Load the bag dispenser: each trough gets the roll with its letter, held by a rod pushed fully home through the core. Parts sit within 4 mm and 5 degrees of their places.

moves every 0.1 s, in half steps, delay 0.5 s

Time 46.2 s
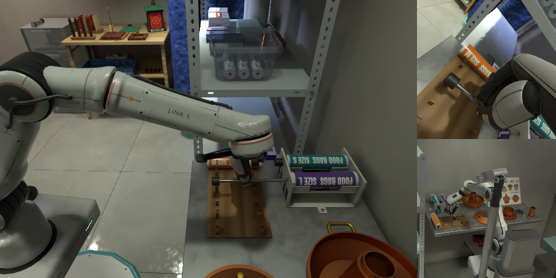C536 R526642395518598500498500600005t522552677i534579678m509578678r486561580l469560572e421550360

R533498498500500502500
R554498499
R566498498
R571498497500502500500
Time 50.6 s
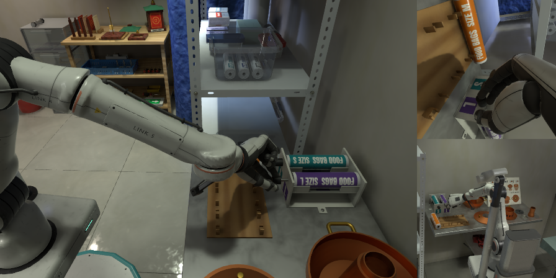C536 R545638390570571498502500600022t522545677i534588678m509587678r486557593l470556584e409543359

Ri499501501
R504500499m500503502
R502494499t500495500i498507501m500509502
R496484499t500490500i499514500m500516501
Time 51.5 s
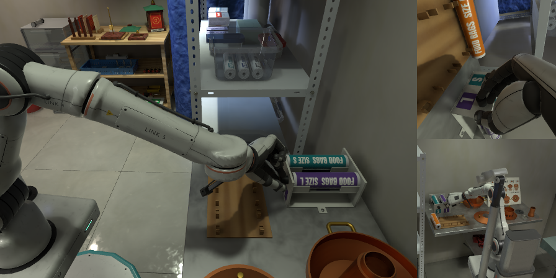C536 R550638389570571499502500600027t522542677i534590678m509591678r486557593l470556584e414546359

R426438515
R437448513
R452460509
R470476505
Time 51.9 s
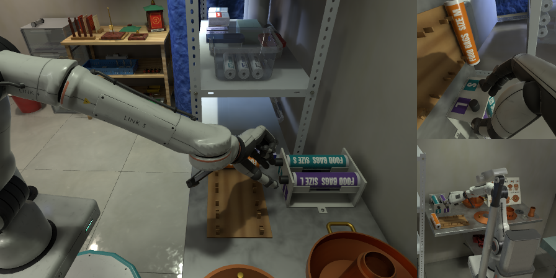C536 R540630390571570498502500600062t521527677i532610678m509610678r486557593l470556584e405541359

R485490502
hold
hold
R499498498
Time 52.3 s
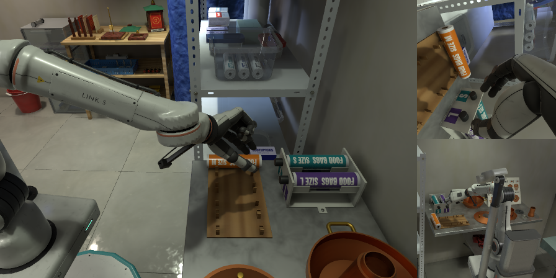C536 R526618394571570498502500600060t521526677i534607678m509607678r486557593l470556584e387535360

hold
hold
hold
hold
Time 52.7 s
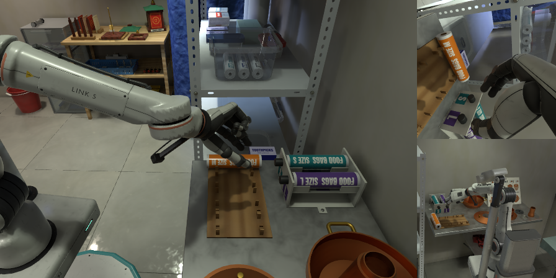C536 R523616394571570498502500600060t521526677i534607678m509607678r486557593l470556584e383534360

hold
hold
hold
hold
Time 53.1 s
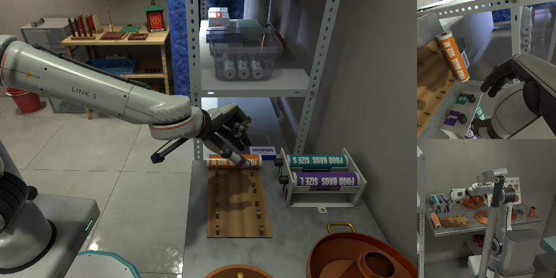C536 R523616394571571498502500600060t521526677i534607678m509607678r486557593l470556584e383534360

hold
hold
hold
hold
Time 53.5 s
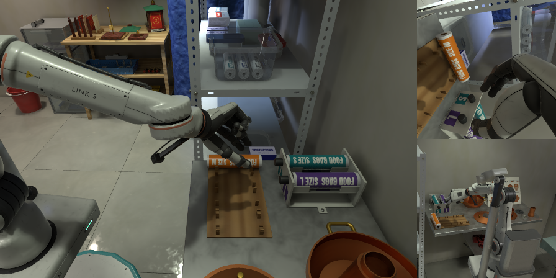C536 R523616394571571498502500600060t521526677i534607678m509607678r486557593l470556584e383534360

done
